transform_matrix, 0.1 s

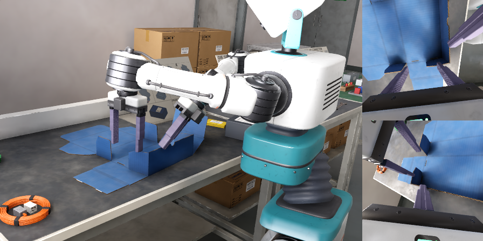R 390 126 895, 35 48 -80, 5 -87 -49, 0. L 491 190 888, -2 0 -100, -100 4 1, 97. Base. Camera -281 1076 1350, 52 -80 -30, -83 -56 7
right matrix: 0.934 0.054 0.354 0.390 -0.131 -0.870 0.476 0.126 0.334 -0.491 -0.805 0.895; gripper: 0.000
left matrix: -0.040 -0.999 -0.015 0.491 -0.999 0.040 -0.004 0.190 0.004 0.015 -1.000 0.888; gripper: 0.097
base: 0.000 0.000 0.000

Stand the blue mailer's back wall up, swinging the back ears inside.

right matrix: 0.936 0.053 0.348 0.390 -0.127 -0.871 0.474 0.126 0.329 -0.488 -0.809 0.878
left matrix: -0.042 -0.999 0.001 0.491 -0.999 0.042 -0.001 0.192 0.001 -0.001 -1.000 0.880
